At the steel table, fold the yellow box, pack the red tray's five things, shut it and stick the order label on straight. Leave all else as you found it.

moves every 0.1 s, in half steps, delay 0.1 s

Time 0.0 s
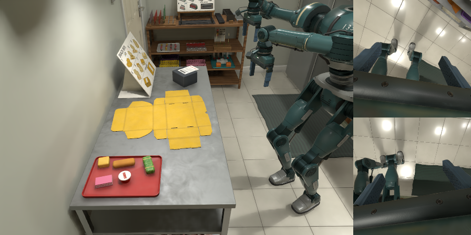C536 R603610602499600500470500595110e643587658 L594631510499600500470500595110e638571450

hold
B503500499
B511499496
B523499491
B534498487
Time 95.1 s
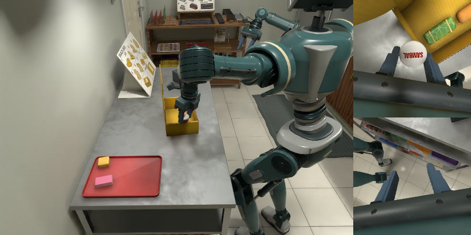C536 R592625594454582467441500581055e682605579 L505654469486598511563500578046e512563398

L473504577500460500500e468696546
L476504576500460500500e484692569
L478504580500460500500e492658592
L477504579500460500500e497612603
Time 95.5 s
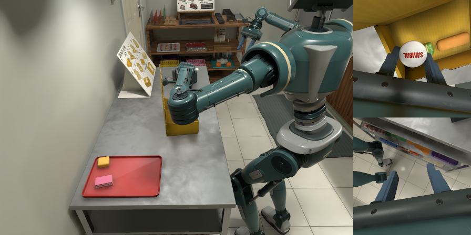C536 R592625594454582467441500581055e682605579 L500654486484599507538499593046e504601407

L478502580499462502500e497578605
L479502578499462502500e493544600
L479502578500462500500e490514595
L477502579500462500500e490498591
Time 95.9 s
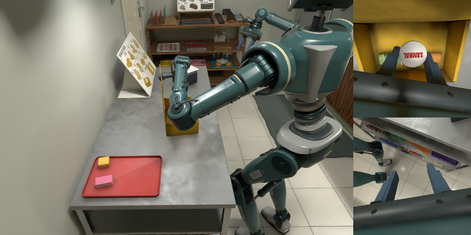C536 R592625594454582467441500581055e682605579 L495655502483599502510500600046e503619428

L482502561500470503500e497498571
L491502530
L498500506502496501500
hold
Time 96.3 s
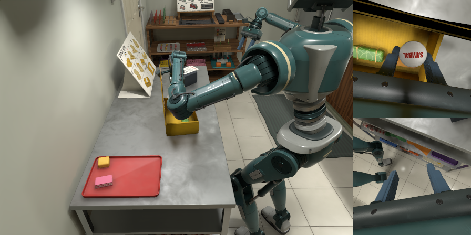C536 R592625594454582467441500581055e682605579 L492655514483598498489500599046e502619442

hold
L500538500
L498572499
L501584498
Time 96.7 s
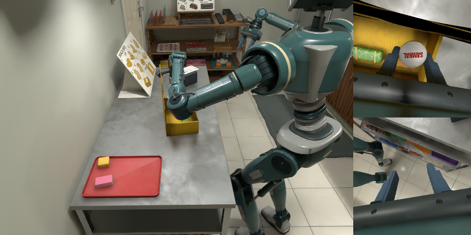C536 R592625594454582467441500581055e682605579 L492657514482598498489500599046e503620442

L500570500
L502556501
L500540500500500500511
L500522500
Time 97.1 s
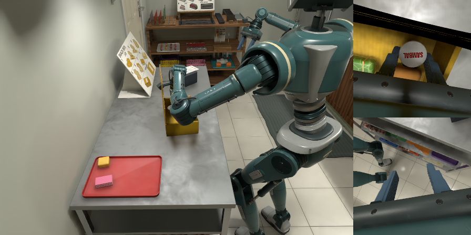C536 R592625594454582467441500581055e682605579 L492673514483598498489500599046e505625440

hold
hold
hold
hold
L501456498
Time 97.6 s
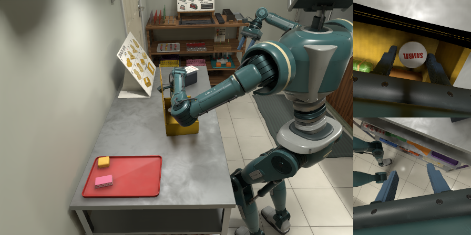C536 R592625594454582467441500581055e682605579 L492676514483598498489500599057e506626440

L501414496
L503404482
L511426464e483466471
L518452439500498500500
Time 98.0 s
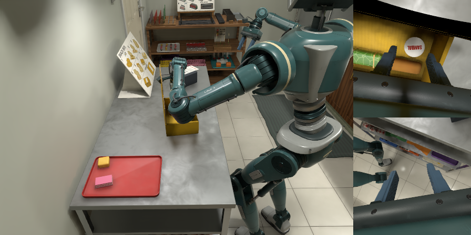C536 R592625594454582467441500581055e682605579 L492660512482598498489500599057e504622440

L526472418
L530488404
L531492397499498502500
L531496392
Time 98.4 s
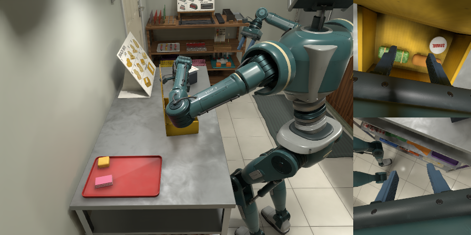C536 R592625594454582467441500581055e682605579 L497655497482598498488499599057e502614424

L533496394499498502500
L532496395
L532496395498498499500e534310431
L528496397498496499500
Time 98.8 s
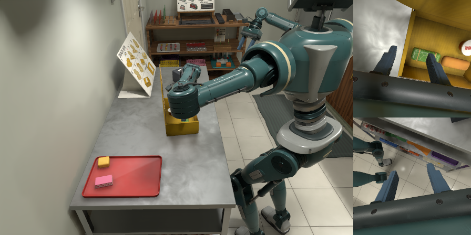C536 R592625594454582467441500581055e682605579 L504654472480598498487500599057e505590402

L519496399500496500500
L503496402500498500500
L485496406500498500500
L467498414499498502500
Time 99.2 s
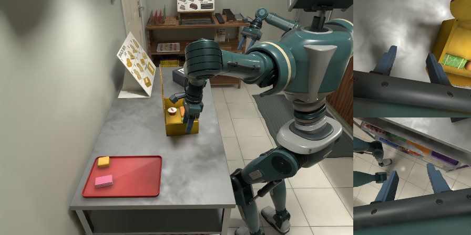C536 R593625594454582467441500581055e682605579 L507653451480598497484500599057e517555395

L451498417499498502500
L435500423
L421500428499498502500
L414502435
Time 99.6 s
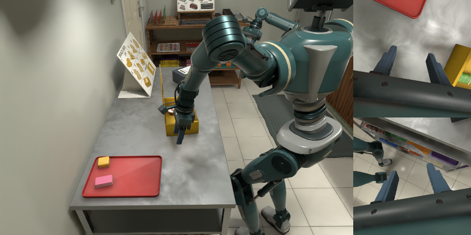C536 R592625594454582467441500581055e682605579 L496653434479598497483500599057e528542393

L409504441499498502500
L407506445499498502500
L405508448499498502500
L401510453499498502500
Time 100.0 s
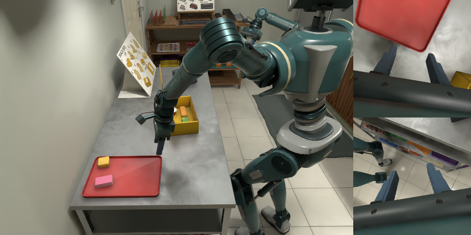C536 R592625594454582467441500581055e682605579 L479654423479598496482500598057e527543393

L398510458499498502503
L398510458499498502500
L399510459500498503500
L399512459499498504500
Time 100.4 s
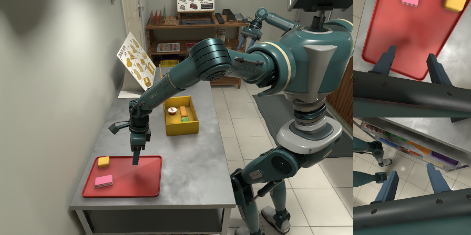C536 R592625594454582467441500581055e682605579 L456656413478598496480500598060e521554391

L397512460498498503500
L397512460498498503500
L404510462
L440506475499498502500
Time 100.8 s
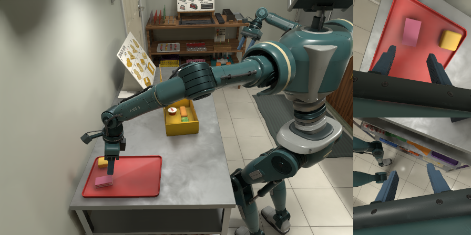C536 R592625594454582467441500581055e682605579 L434659404477597495479500598060e513569393

L478502490
hold
hold
L497540500
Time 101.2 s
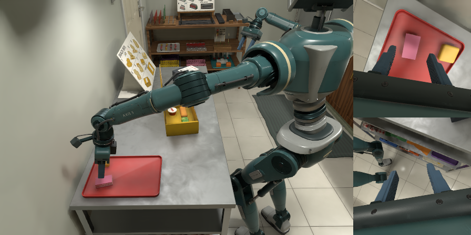C536 R593625594454582467441500581055e682605579 L429659402477597495478500598060e510576395

L497578500
L499584502
L500558500
L502530501
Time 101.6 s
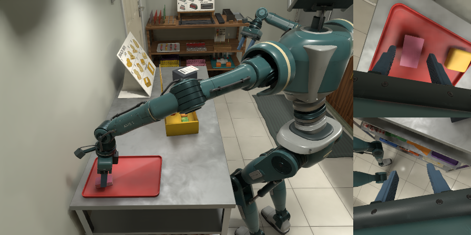C536 R592625594454582467441500581055e682605579 L429673402477597495478500598060e508583398

hold
hold
L500500497500500500482
hold
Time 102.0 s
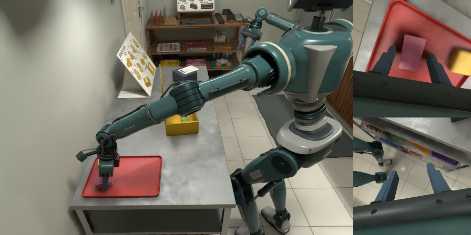C536 R592625594454582467441500581055e682605579 L429675402476597495478500598060e507585399

L500500500
hold
hold
hold
L500500500500500500497
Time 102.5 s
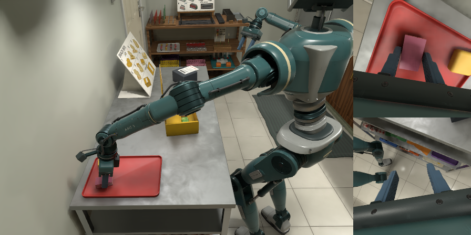C536 R592625594454582467441500581055e682605579 L429675402476597495478500598042e507585399

hold
L500500500500500500497
L500500500500500500497
L500500500500500500497
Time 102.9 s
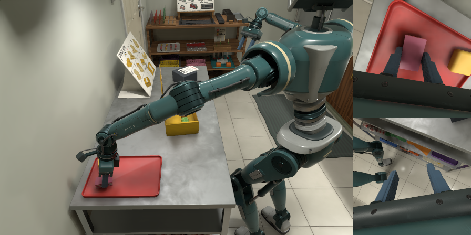C536 R592625594454582467441500581055e682605579 L429675402476597495478500598038e507585399

L500500500500500500497
hold
L500500500500500500497
hold
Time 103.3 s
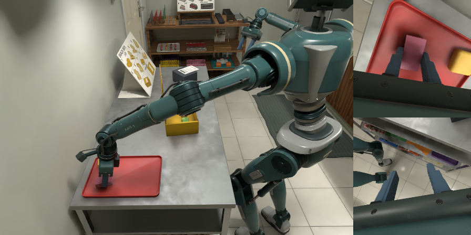C536 R592625594454582467441500581055e682605579 L429675402476597495478500598034e507585399

L500500500500500500497
hold
L500500500500500500497
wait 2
L511482505500500500497
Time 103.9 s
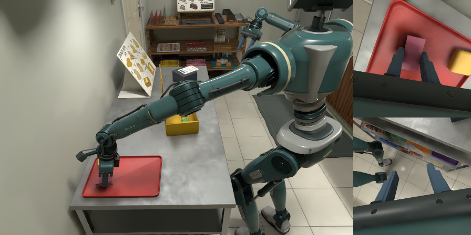C536 R592625594454582467441500581055e682605579 L429675402476597495478500598030e507585399

L530450513
L550430520
L565434526500502500500
L577452529
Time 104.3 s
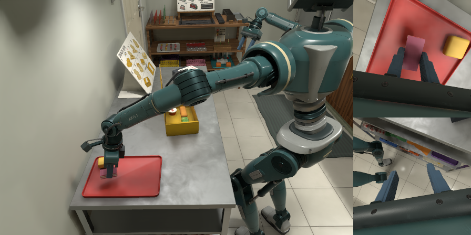C536 R592625594454582467441500581055e682605579 L436665405476597494478500598029e511574395

L585466535501504498500
L593476538
L597482539501504498500
L599484540
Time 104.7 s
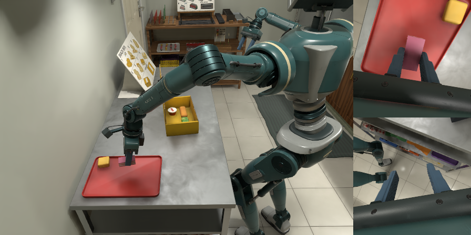C536 R592625594454582467441500581055e682605579 L452659411476597495480500598029e519558392

L599486540501502498500
L598486541501504498500
L596488545
L593490548500504500500
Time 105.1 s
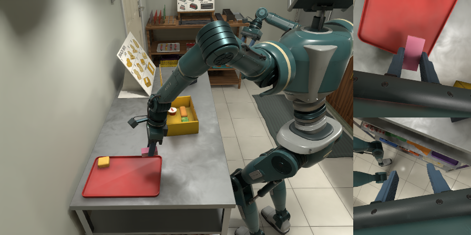C536 R592625594454582467441500581055e682605579 L472655420476597496482500598029e525545394

L591492554e516480501
L588494559501502498500e510496492
L583496563501502498500
L575498567
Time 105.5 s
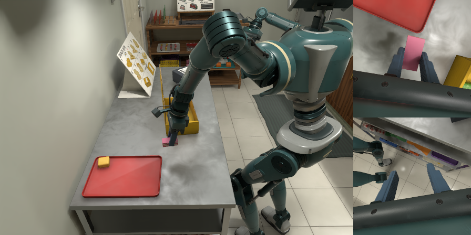C536 R592625594454582467441500581055e682604579 L493653432476597496484500599029e529540395

L563500571498504499500
L542504576
L526506579501502498500
L509504582
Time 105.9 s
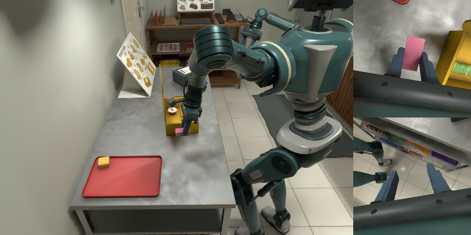C536 R592625594454582467441500581055e682605579 L505653448476597496487501599029e523547394

L492502585500502500500
L474504589500502500500
L460506592
L450506592502502501500
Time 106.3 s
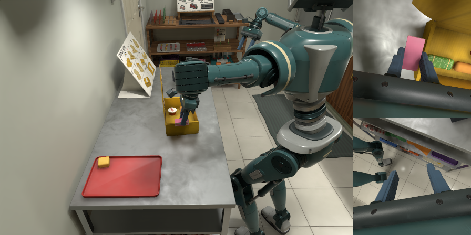C536 R592625594454582467441500581055e682605579 L503654463476597497488500599029e510568398

L449508591
L462506571
L484502537
L495500511
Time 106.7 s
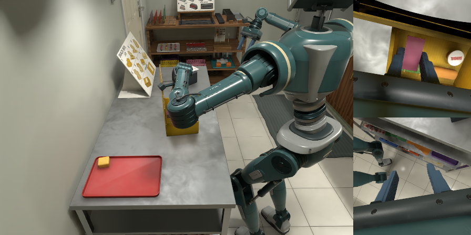C536 R592625594454582467441500581055e682605579 L493655482476597497488500599029e504602407

L500500500
hold
L500520500
L500554500
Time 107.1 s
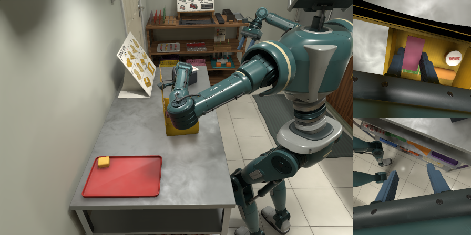C536 R592625594454582467441500581055e682605579 L493655482475597497489500599029e504604409

L501576498
L501576498
L500562500
L500546500
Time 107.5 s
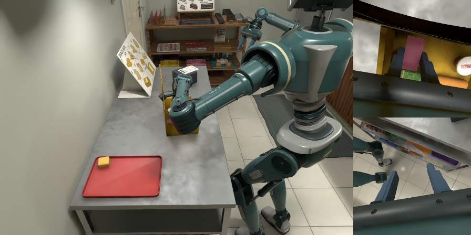C536 R592625594454582467441500581055e682605579 L493670482476597497489500599029e505609409

L500530500500500500513
hold
hold
hold
